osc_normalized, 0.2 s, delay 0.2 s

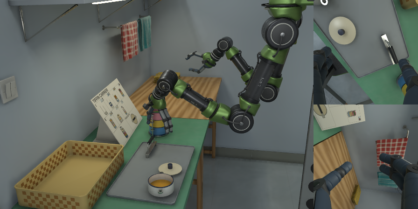R 598 -221 361, 97 0 -23, 23 0 97, 49, tips 0 -34 145, 12 33 146, -12 33 146. L 563 307 189, 0 -1 -100, 92 -40 0, 124, tips 0 71 146, 12 -70 147, -12 -70 147. Base. Camera -44 1571 787, 41 -85 -33, -91 -42 -4

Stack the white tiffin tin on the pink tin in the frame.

[0.000, 0.000, 0.000, 0.000, 0.000, 0.000, 0.21, 0.000, 0.000, 0.000, 0.000, 0.000, 0.000, 0.000, 0.000, 0.000, -0.138, 0.287, -0.125, -0.002, 0.002, 0.068, -0.97, 0.000, 0.000, 0.000, 0.000, 0.000, 0.000, 0.000, 0.000, 0.000, 0.000, 0.000, 0.000]
